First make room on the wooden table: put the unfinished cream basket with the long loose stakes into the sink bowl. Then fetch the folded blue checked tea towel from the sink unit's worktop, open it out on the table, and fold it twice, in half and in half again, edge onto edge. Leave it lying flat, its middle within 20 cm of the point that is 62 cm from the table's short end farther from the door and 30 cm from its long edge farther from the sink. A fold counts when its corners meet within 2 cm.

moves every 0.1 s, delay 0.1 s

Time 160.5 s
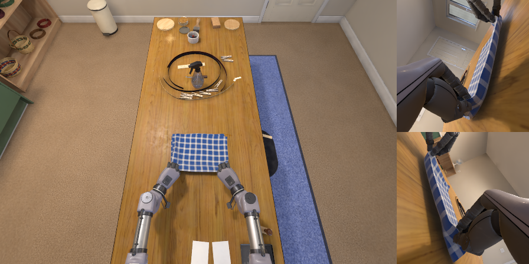C566 R528716296501572570430451551000t516533624i521549625m505548626r489547621l472548609e547649182 L466716297500572570429549450000t514466624i521452625m505452626r489453622l472452609e445649183 E500566

hold
L500500500
hold
hold
R499500500
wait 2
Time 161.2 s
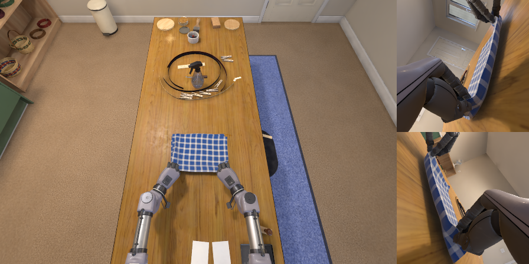C566 R527716296500572570429451551000t516533624i521549625m505548626r489547621l472548609e546649182 L466716297500572570429549450000t514466624i521452625m505452626r489453622l472452609e445649183 E500566

hold
Rt503534484i498481490m500491494r500502501l500502500 Lt505466484i498519491m500510494r500498500l500498500
Rt501518493i500498498m500503498r499509501l498510501 Lt503482493i500503497m500497497r499490501l499493501
Rt500498499i501514500m500516499r498521502l497516501 Lt501502499i501486501m500484499r499485500l496482501
Rt499490501i502519500m500520500r499515500l497515500 Lt500510501i502481501m500481500r499484500l496481500
Rt499485502i502519500m500518500r499508499l497514499 Lt500515502i502481500m500484500r499491499l497486499
